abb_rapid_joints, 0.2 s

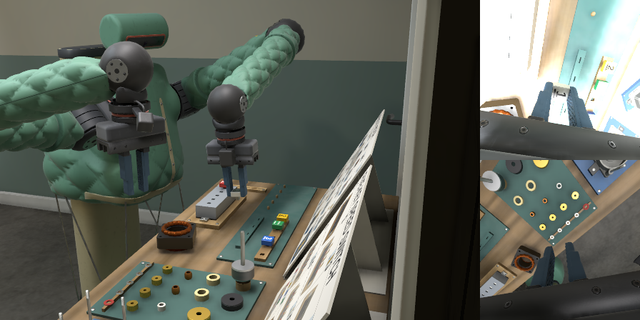R joints 134 77 -116 100 -78 105 -141, 658 -622 198, 0 0 -100, -29 -96 0, 18. L joints 118 -5 -107 85 -64 78 6, 672 -311 92, 6 7 -100, 97 22 7, 23. Torso joints 485. Camera 1260 -1221 491, -51 81 -29, 85 53 -1
T_ROB_R: MoveAbsJ [134.4,77.1,-116.1,100.0,-78.2,105.3,-140.9], vmax, fine, tool0;
T_ROB_R: g_MoveTo 18.3;
T_ROB_L: MoveAbsJ [117.9,-5.2,-107.3,85.1,-63.8,78.1,5.9], vmax, fine, tool0;
T_ROB_L: g_MoveTo 23.1;
Set_torso [484.9];

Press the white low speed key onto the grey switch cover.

T_ROB_R: MoveAbsJ [134.3,77.2,-116.1,100.1,-78.3,105.2,-140.9], vmax, fine, tool0;
T_ROB_L: MoveAbsJ [120.4,-2.3,-107.7,93.4,-63.8,76.8,10.1], vmax, fine, tool0;
T_ROB_L: g_MoveTo 11.9;
Set_torso [486.8];
